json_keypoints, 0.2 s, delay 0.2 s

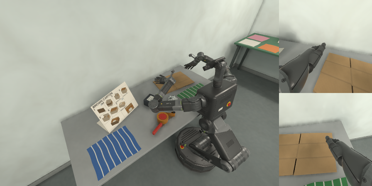R 523 -195 959, -9 53 -84, 81 -45 -37, 28, tips 55 104 74, 26 140 101, 4 153 102, -17 145 98, -39 121 88. L 548 127 942, 38 -52 -76, -85 -53 -6, 29, tips 56 -104 74, 26 -141 100, 4 -153 102, -18 -145 97, -40 -123 85. Base. Camera -389 914 1876, 67 -33 -67, -50 -86 -8
{"right": {"points": [533.7, -258.6, 1059.6, 503.1, -184.1, 967.5, 542.0, -205.5, 949.7], "thumb": [55.0, 103.8, 74.5], "index": [26.1, 140.4, 100.8], "middle": [4.4, 152.9, 102.2], "ring": [-17.4, 144.7, 97.5], "little": [-39.4, 120.6, 88.2]}, "left": {"points": [502.6, 189.7, 1033.2, 527.1, 113.9, 940.2, 568.3, 139.6, 942.9], "thumb": [55.8, -103.6, 74.0], "index": [26.3, -140.9, 100.3], "middle": [4.5, -153.4, 101.7], "ring": [-17.5, -144.5, 97.4], "little": [-40.0, -122.8, 84.6]}, "base": [0.0, 0.0, 0.000]}

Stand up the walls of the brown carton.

{"right": {"points": [540.0, -276.1, 1046.1, 515.1, -186.2, 966.9, 549.9, -210.2, 943.5], "thumb": [55.1, 103.7, 74.5], "index": [26.3, 143.2, 97.1], "middle": [4.0, 152.5, 102.5], "ring": [-17.3, 145.0, 97.1], "little": [-39.3, 122.3, 85.4]}, "left": {"points": [522.3, 202.8, 1033.7, 533.7, 109.1, 955.8, 573.3, 134.9, 945.5], "thumb": [55.8, -103.6, 73.9], "index": [26.3, -143.2, 97.1], "middle": [4.6, -153.4, 101.7], "ring": [-17.6, -144.5, 97.4]}}
